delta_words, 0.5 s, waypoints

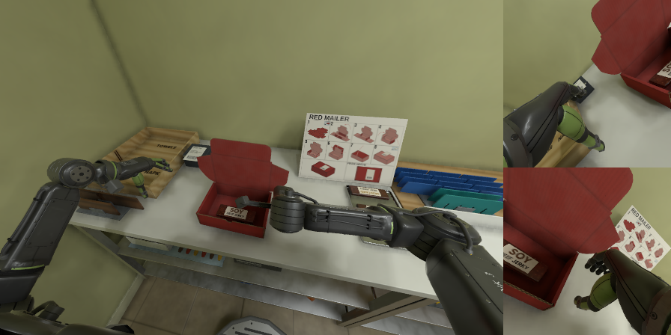R 86 470 327, 3 99 14, 22 -15 96, 62, tips 14 8 124, 21 85 125, 4 85 125, -12 86 121, -27 88 109. L -331 427 413, 12 97 23, -45 26 -85, 96, tips 15 12 123, 21 -104 125, 4 -106 126, -13 -106 121, -28 -103 103. Base. Camera 579, 0 66 75, 100 0 0

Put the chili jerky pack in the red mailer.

R right 183 down 5 near 13 tipnear 3 ccw 1 tipleft 1 close 1t500500500i500500500m500500500r500500500l500500500 L right 0 tipaway 0t500499501i500499500m500500500r500500500l500498500
